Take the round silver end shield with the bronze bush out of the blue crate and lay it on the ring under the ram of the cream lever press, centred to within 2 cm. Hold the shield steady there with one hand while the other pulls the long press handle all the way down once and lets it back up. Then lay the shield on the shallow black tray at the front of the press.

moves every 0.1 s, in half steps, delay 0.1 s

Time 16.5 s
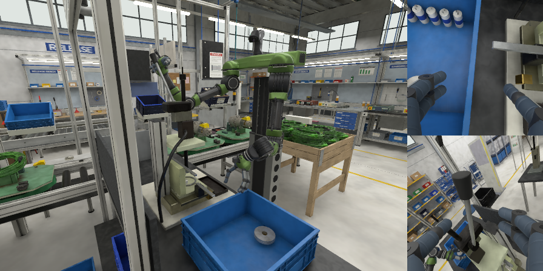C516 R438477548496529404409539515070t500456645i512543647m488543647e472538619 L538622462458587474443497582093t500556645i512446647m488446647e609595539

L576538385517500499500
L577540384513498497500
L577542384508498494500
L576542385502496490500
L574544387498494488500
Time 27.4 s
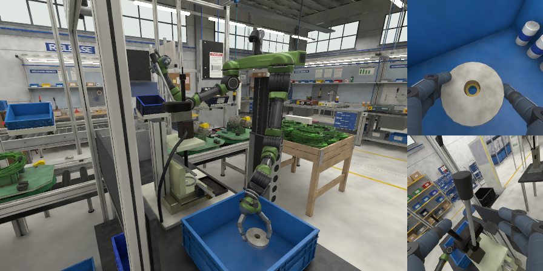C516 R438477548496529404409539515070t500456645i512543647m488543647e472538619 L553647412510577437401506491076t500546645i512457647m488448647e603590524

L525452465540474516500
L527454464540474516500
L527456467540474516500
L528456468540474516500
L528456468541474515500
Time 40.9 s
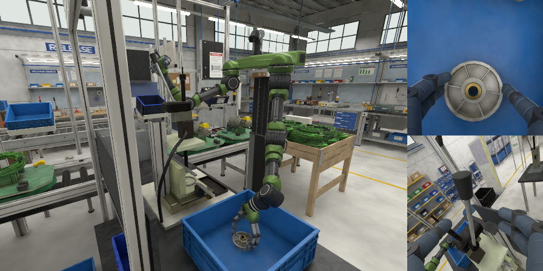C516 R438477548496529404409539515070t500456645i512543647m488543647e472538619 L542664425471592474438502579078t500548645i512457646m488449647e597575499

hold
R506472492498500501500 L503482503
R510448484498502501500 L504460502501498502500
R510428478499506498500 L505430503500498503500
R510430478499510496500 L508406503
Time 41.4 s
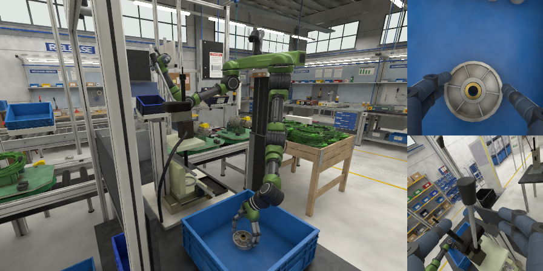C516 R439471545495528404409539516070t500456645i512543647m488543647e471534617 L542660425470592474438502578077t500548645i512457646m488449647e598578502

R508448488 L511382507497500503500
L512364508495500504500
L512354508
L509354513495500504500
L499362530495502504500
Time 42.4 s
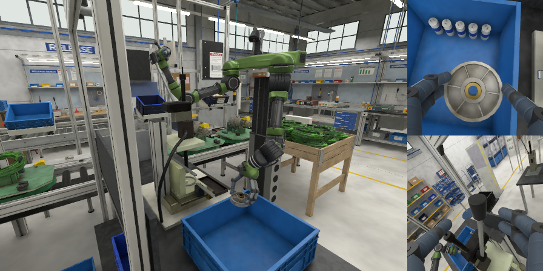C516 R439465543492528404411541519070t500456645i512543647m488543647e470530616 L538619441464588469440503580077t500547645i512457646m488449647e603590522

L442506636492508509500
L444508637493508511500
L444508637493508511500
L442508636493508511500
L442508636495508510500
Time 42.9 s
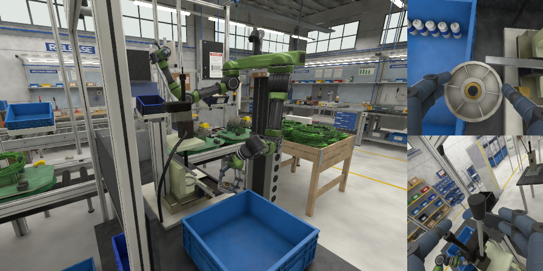C516 R439465543492528404411541519070t500456645i512543647m488543647e470530616 L527620465457584466443504582077t500547645i512457646m488449647e607595538

L442508636494508508500
L444508637492508509500
L444508637492508509500
L444508637493508511500
L444508635493506511500
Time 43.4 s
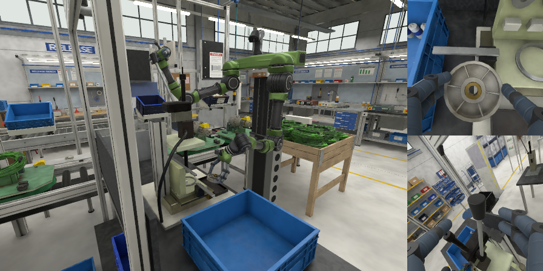C516 R439465543492528404411541519070t500456645i512543647m488543647e470530616 L514623495450579464447505585077t500547645i512457646m488449647e616597553

L447508626495506510500
L454508616495506510500
L461506596497506508500
L470504578497506505500
L480500551498504504500
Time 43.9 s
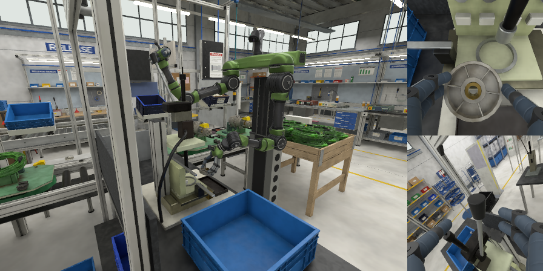C516 R439465544492528404411541519070t500456645i512543647m488543647e470530616 L504624516445575463450506586077t500547645i512457646m488449647e621597557

hold
hold
hold
hold
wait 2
R506498500 L503500500
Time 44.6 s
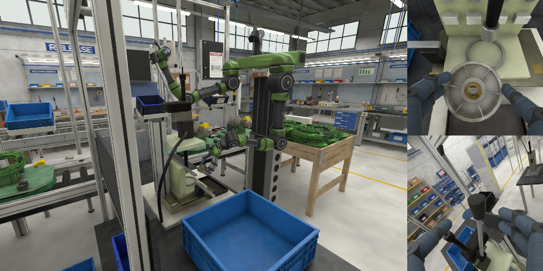C516 R439465543492528404411541519070t500456645i512543647m488543647e470530616 L503624520444574464451505587077t500547645i512457646m488449647e622597556

L503500497
hold
hold
R506498500
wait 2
R499506477t500503500i500498500m500498500 L477508501498500501500
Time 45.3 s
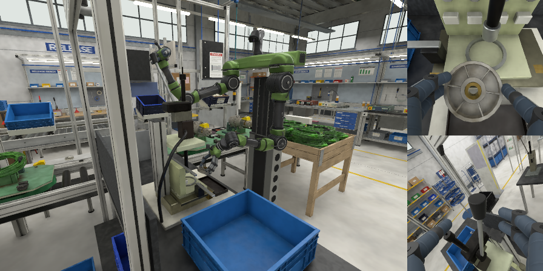C516 R439465543492528404411541519070t500456645i512543647m488543647e470530615 L503625519444574464451505587077t500547645i512457646m488449647e622597557

R494514456t500508500i500494500m500494500 L450518500
R490520435t500504500i500497500m500497500 L421526497498500504500
R488522431503500500500t500512498i500490499m500490499 L408526491497500505500
R490522430t500503500i500498500m500498500 L407520480497500508500
R497520434t500501500i500498500m500498500 L414512471495500510500
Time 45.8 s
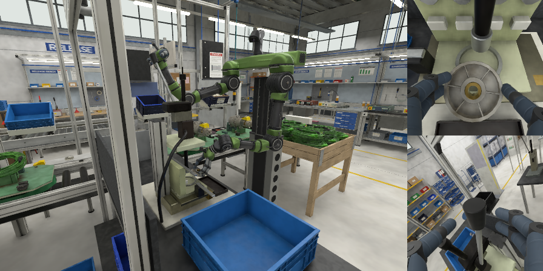C516 R437469532493529405411541519052t500466645i512535646m488535646e472529610 L488629518442573462451506587077t500547645i512457646m488449647e611596552

R500516442t500497501 L429506466495500510500
R502512451t500504500i500496500m500496500 L441502468494500508500
R504508468t500505500i500495500m500495500 L461506476495500507500
L476510484
R503500495t500505500i500495500m500495500 L489518491
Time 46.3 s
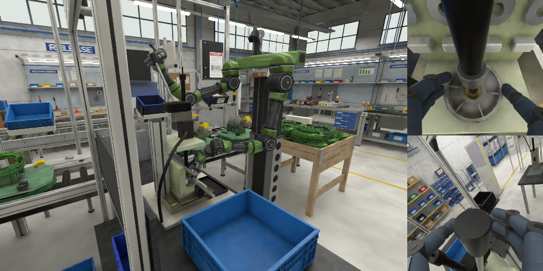C516 R436472523493529405411541519046t500468645i512532646m488532646e474529605 L477631512439568460450506587077t500547645i512457646m488449647e601595549

Rt500505500i500495500m500495500 L496518498
Ri500495500m500495500 L501522502
Rt500505500i500495500m500495500 L504522502
Rt500505500i500495500m500495500 L505524503
Ri500495500m500495500 L505524503
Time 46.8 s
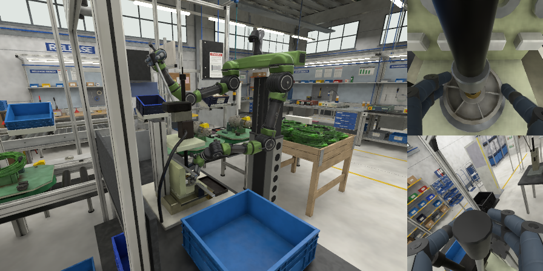C516 R436472523492529405411541520033t500475645i512525646m488525646e474529605 L476635511438568460450506586077t500547645i512457647m488448646e601595549

Rt500505500i500495500m500495500 L505520503499500498500
Rt500504500i500495500m500495500 L507514505497500497500t500477497i500515498m500526498
Rt500504500i500496500m500496500 L507512502497500497500t500480498i500504499m500525498
Rt500504500i500496500m500496500 L506510500497500497500t500485499i500498500m500522499
Rt500504500i500496500m500496500 Lt500491500i500493501m500519500
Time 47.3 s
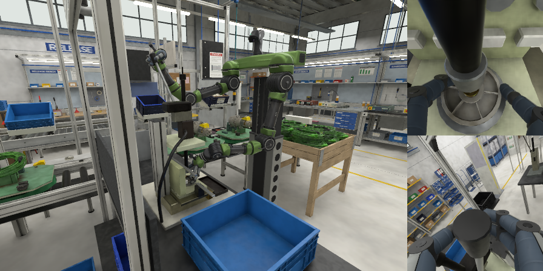C516 R436472523492529405411541520020t500481645i512519646m488519646e474529605 L475636512438567459450508586068t500544645i512472645m488446646e600595549

Rt500504500i500496500m500496500 Lt500494501i500490502m500516501
Rt500504500i500496500m500496500 Lt500496501i500491501m500515500
Rt500504500i500496500m500496500 Lt500494501i500496501m500519500
Rt500504500i500495500m500495500 Lt500487499i500503499m500523499
R501500502t500504500i500495500m500495500 Lt500479498i500510499m500528498
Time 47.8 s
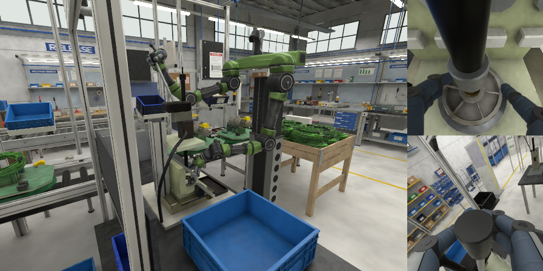C516 R436472523492529405411541519008t500487645i512513646m488513646e475528605 L476636512438567459450507586074t500546645i512463647m488447646e600595549

Rt500504500i500495500m500495500 Lt500477497i500511498m500529498
Rt500504500i500495500m500495500 Lt500475496i500510498m500532497
Rt500504500i500495500m500495500 Lt500479497i500504499m500527498
R502500499t500504500i500495500m500495500 Lt500484499i500498501m500524499
Rt500508497i500494498m500494498 Lt500489500i500493502m500521500
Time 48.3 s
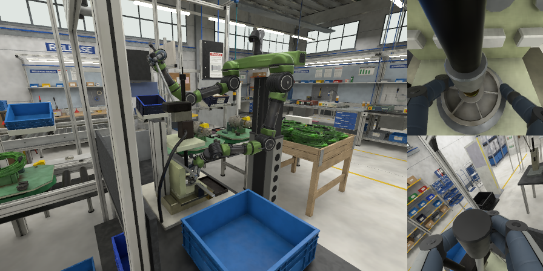C516 R436472523492529405411541520000t500493645i512506647m488506647e474529605 L475636512438567459450508586067t500544645i512474645m488446646e600595549

Rt500518490i500487493m500487493 L507510499t500492500i500491501m500519500
Rt500527481i500479487m500479487 Lt500494501i500492501m500517501
Rt500527481i500479487m500479487 Lm500517500
Lt500489500i500499500m500523499
Rt500523484 Lt500481498i500506499m500526498
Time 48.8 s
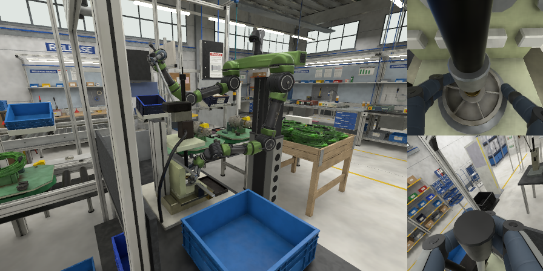C516 R436472522492529405411540520000t500500641i512501644m488502644e475529605 L476636511438567459450508586074t500547645i512464646m488448646e600595549

Lt500479498i500508499m500527498
Rt500522485 Lt500481498i500506499m500523499
Lt500483499i500501500
Lt500484499i500498500m500522499
Lt500486499i500497500m500521499
Lt500487500i500497501m500520500
Rm500480488
hold
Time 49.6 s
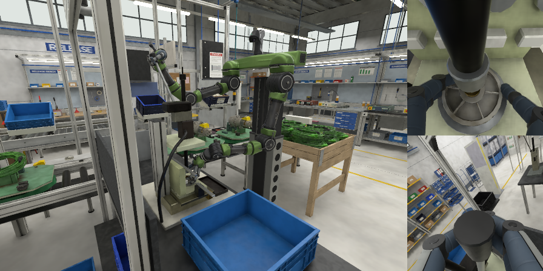C516 R436472522492529405411540520000t500500641i512500644m488501644e475529605 L475636512438567459450508586072t500546645i512467646m488447646e600595549

hold
R509496513495500504500
R521492522492500509500
R539488533486500517500
R552484542483500523500
R567484554478500529500
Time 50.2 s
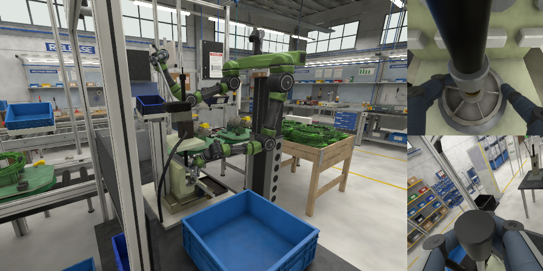C516 R441470525490523403408535518000t500500641i512500644m488501644e476533606 L475636512438567459450508586072t500546645i512467646m488447646e600595549

R578488560475498535500
R586492566473498539500
R590498568473498539500
R590506568473500542500
R590514568471498540500
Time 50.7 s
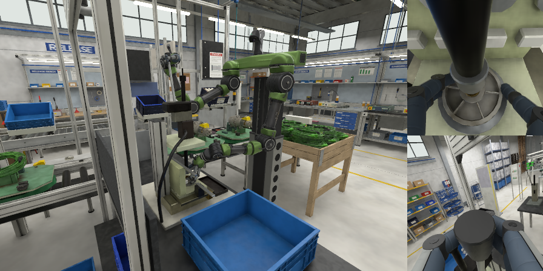C516 R456469536487504401402514514000t500500641i512500644m488501644e480547610 L475636512438567459450508586072t500546645i512467646m488447646e600595549

R590520568471498540500
R588528567471498540500
R586534566473498542500
R584542565473498542500
R580548563473498542500
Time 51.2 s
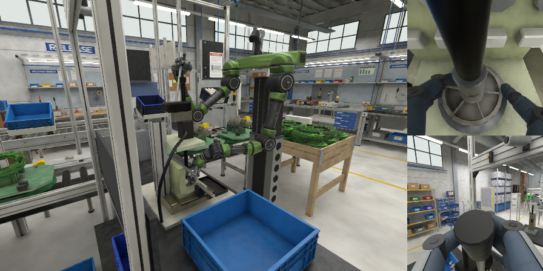C516 R473473548489481402402489513000t500500641i512500643m488501644e489563617 L475636512438567459450507586072t500546645i512467646m488447646e600595549

R579554562471498540500
R575560560471498540500
R572566557471498540500
R567572554473500542500
R564578550473500542500
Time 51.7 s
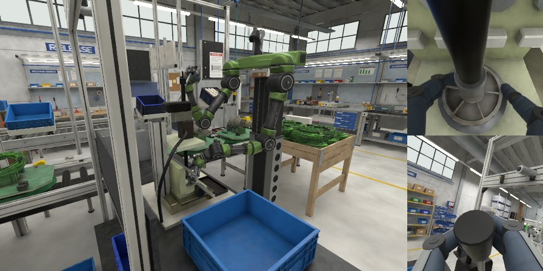C516 R487484558497461408408465518000t500500641i512500643m488501644e504579625 L476636512438567459450507586072t500546645i512467646m488447646e600595549

R559582547473500542500
R553584544473498539500
R548584541473498539500m500479487
R541584536474498538500t500521486
R536582533477498535500
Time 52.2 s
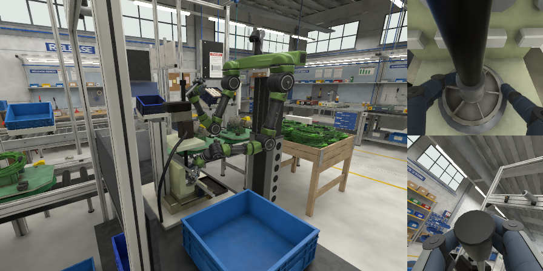C516 R498500565509446417420446526000t500500641i512500643m488501644e525591634 L475636512438567459450507586072t500546645i512467646m488447646e600595549

R530578529479498534500
R525576526481498530500
R521572522482500528500
R518578521485500526500t500522485m500477488
R515580521484500521500t500520485i500478488
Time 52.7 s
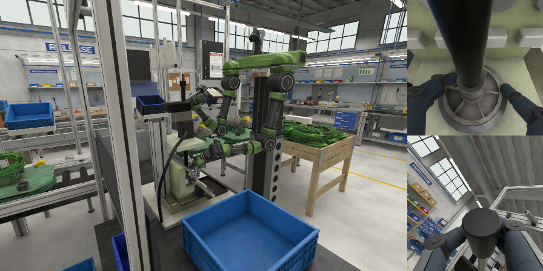C516 R503512568523439424433434533000t500502641i512504644m488506645e536594638 L476636511438567459450507586072t500546645i512467646m488447646e600595549

R511576519484500519500
R509572516485500516500
R506568516486502515500
R505566515488502513500
R503566513488502513500
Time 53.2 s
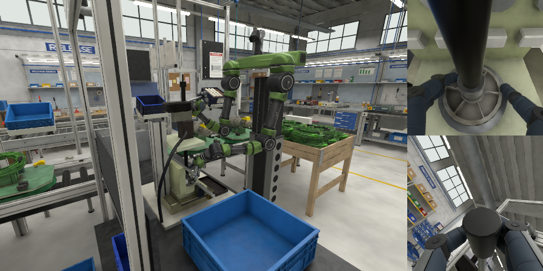C516 R504521569531436430442429539000t500503640i512505645m488507645e541596640 L476636511438567459450507586072t500546645i512467646m488448646e600595549

R502566512488500513500
R499566511488500513500
R498564510486500512500
R498564510488500510500
R497562508488500510500
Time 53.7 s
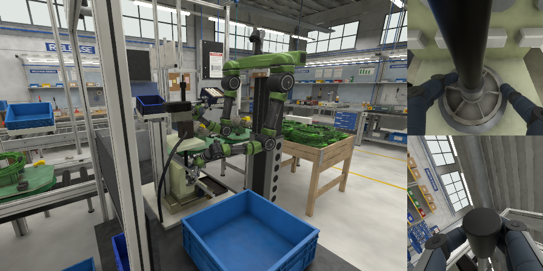C516 R505529569539435435450426544000t500503640i512505645m488507645e544596641 L476636511438567459450508586072t500546645i512467646m488448646e600595548

R497552508
hold
Rm500473486
Rt500517487
hold
hold
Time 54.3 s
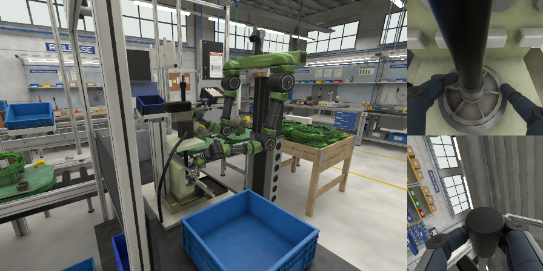C516 R505532569542435436454424546000t500505639i512508645m488509646e543596641 L476636511438567459450508586072t500546645i512467646m488448646e600595548

R496524511499502490500
R496512511501502486500
R496492511506502479500
R496470511509502474500
R495442510514502467500
R492420506519502463500t500520485i500481490m500477488
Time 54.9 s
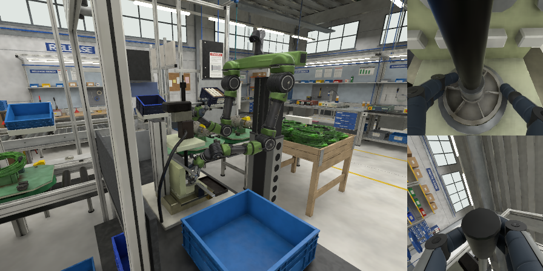C516 R505529569536435433447426542000t500502640i512501644m488504645e544596642 L476636511438567459450507586072t500546645i512467646m488448646e600595548

R488406502524500461500t500521484i500483491m500480489
R483402499526500459500
R478402495526500459500
R472404492526500459500
R468406488526500459500
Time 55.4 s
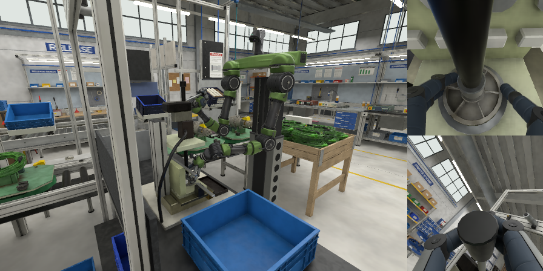C516 R502511567519440422430436532000t500502640i512501644m488503645e534594638 L476636511438567459450508586072t500547645i512467646m488448646e600595548

R463408484526500459500
R458412481526500459500
R452416478526500459500
R448418473527500461500m500481490
R444422471527500461500t500521484
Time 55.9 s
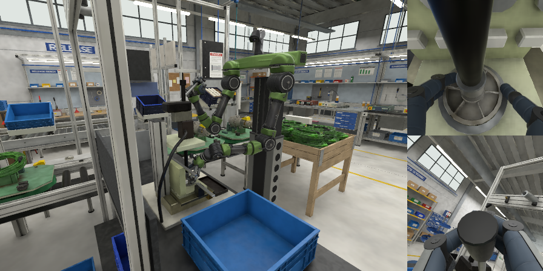C516 R495493562504451413415453522000t500502640i512501644m488503645e514586630 L476636511438567459450508586072t500547645i512467646m488448646e600595549

R439426468527500458500
R436430465527500458500
R431436462527500458500
R428440462526500459500
R425446459526500459500
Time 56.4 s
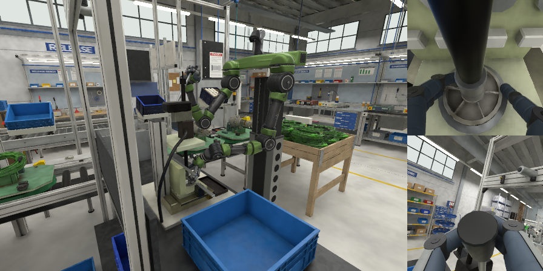C516 R483479554494469405405473515000t500503640i512501644m488503645e496571621 L476636511438567459450508586072t500546645i512467646m488448646e600595549

R421452457526500459500
R419458454527500461500
R417464452527500461500
R414472452527500461500
R414478452527500458500
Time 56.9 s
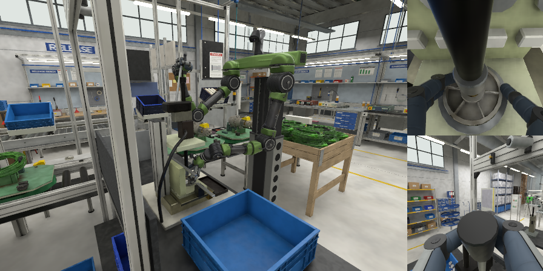C516 R468470543488489401401496512000t500503640i512501644m488503645e484555613 L476636511438567459450508586072t500546645i512467646m488448646e600595549

R413486451527502458500
R413492451527502458500t500517488i500487493m500486493
R412498449526502459500t500506497i500495498m500495498
R413504451526500459500t500499500i500501500m500501500
R420510455524500464500t500498500i500502500m500502500
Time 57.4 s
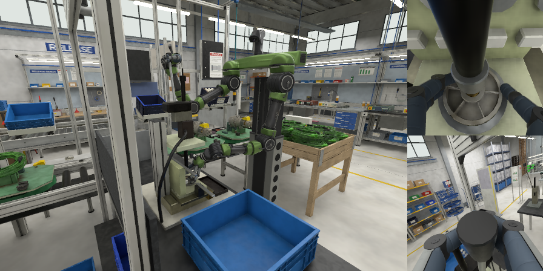C516 R451468532488511401403521514000t500501640i512502645m488504645e478540608 L476636511438567459450508586072t500546645i512467646m488448646e600595549

R429512460522500468500t500501499i500499499m500499499
R441512468519502473500t500500499i500500499m500500499
R454512476515502477500t500497500i500503500m500504500
R466510485510500484500t500483503i500514501m500515501
R477508491507500489500t500485504i500508501m500508501
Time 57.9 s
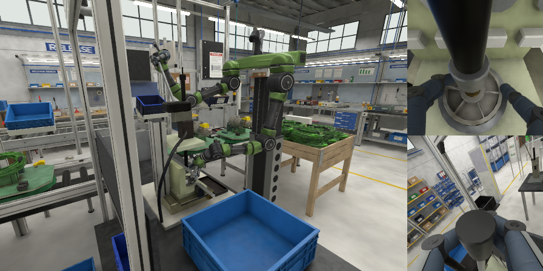C516 R439471524491525404409537518000t500499640i512503644m488505645e475531605 L476636511438567459450508586072t500546645i512467646m488448646e600595549

Rt500478504i500516502m500513501
Rt500484502i500514501m500512500
R500500497502500499500t500489502m500510501
hold
Ri500503500
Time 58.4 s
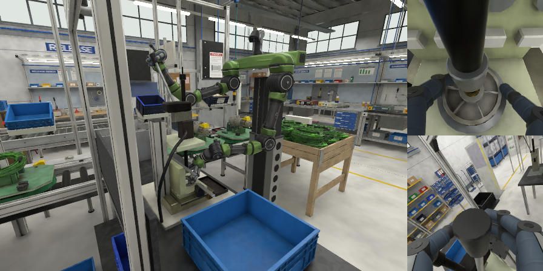C516 R436472523492529404411540519032t500474645i512523646m488524646e474529605 L475636512438567459450508586071t500545646i512467646m488447646e600595549

Rm500501500
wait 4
R503498497
hold
hold
Rt500492500i500508501m500508500 L506508500
Rt500484500i500517501m500516500 L506504500
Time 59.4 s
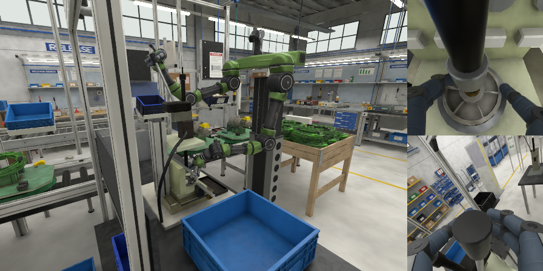C516 R436472523493529405411541519036t500473646i512526646m488526647e474528605 L475636512438567459450508586071t500545646i512467646m488447646e600595549

Rt500482500i500519500m500518500 L506498500
R503498503 L504492502
R505496515 L504486502m500522499
R508490528 L504480502
R511484546 L504472502
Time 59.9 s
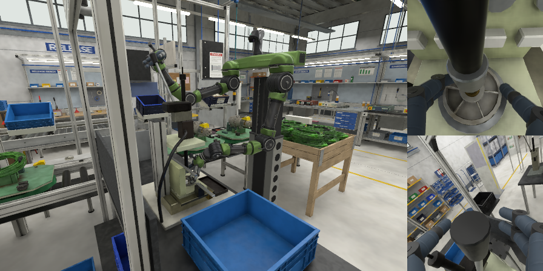C516 R436472524493529405411541519073t500454646i512545647m488544647e474529606 L476636512439568458450509586072t500546646i512467646m488447646e600595549

R512480563m500501500 L504466502499500498500
R512482582 L510466505
R511488593 L513468510
R509496597 L530480519
R510504594 L544488530
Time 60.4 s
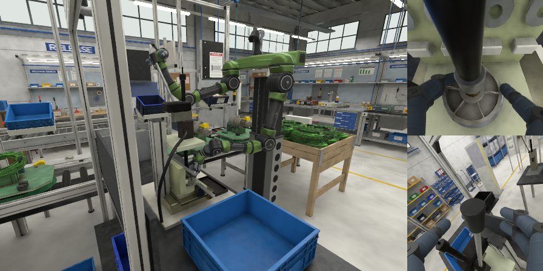C516 R437469537492529405411541520074t500454646i512545647m488545647e471531614 L477630512440568458450509586072t500546646i512467646m488447646e602595549

R511510580 L567498545
R512510566 L586502558
R509508542 L604504569
R508504522 L613506574501500502500
L616518577500500503500
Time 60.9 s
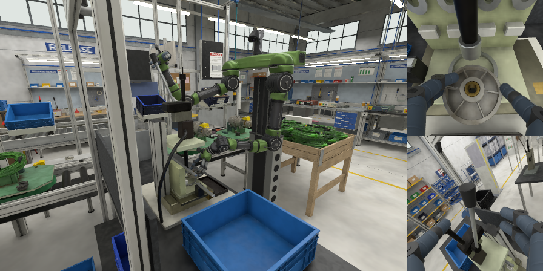C516 R438471551492529405411541519074t500454646i512545647m488545647e470535621 L491630523440568458451510586072t500546646i512467646m488447646e619597555

L610534574
L596556563497500505500
L574572550497500505500
L553576534495500507500
L535570523497500505500
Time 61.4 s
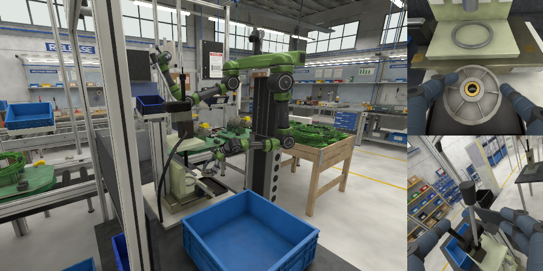C516 R438471552493529405411541519074t500454646i512545647m488545647e470535621 L510639535438566457450509586072t500546646i512467646m488447646e639594558

L522548513
hold
L507508502
hold
hold
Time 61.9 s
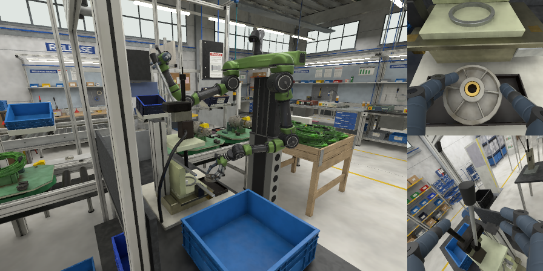C516 R438471551493529405411541519074t500454646i512545647m488545647e470535621 L513647537437564456450509586072t500546646i512467646m488447646e642594558

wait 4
R504498502
hold
hold
L500516500500500503500
L498534501
L499544498
